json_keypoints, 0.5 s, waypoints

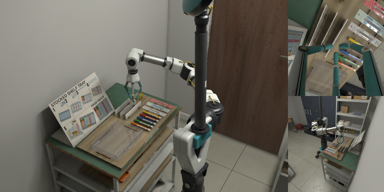R 621 -216 140, 0 0 -100, -99 -13 0, 20, tips 0 -17 200, 14 8 200, -14 8 200. Base. Camera -610 1147 1491, 52 -62 -59, -77 -64 0
{"arm": {"points": [621.7, -215.9, 259.5, 641.4, -213.6, 139.4, 601.3, -218.8, 139.6], "thumb": [0.0, -16.7, 199.6], "index": [14.3, 8.0, 199.8], "middle": [-14.4, 8.4, 199.8]}, "base": [0.0, 0.0, 0.000]}

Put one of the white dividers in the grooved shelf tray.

{"arm": {"points": [624.1, -217.4, 179.2, 644.1, -215.0, 59.2, 604.1, -220.2, 59.2], "thumb": [0.0, -16.6, 198.8], "index": [14.2, 8.0, 199.8], "middle": [-14.6, 8.6, 199.9]}}
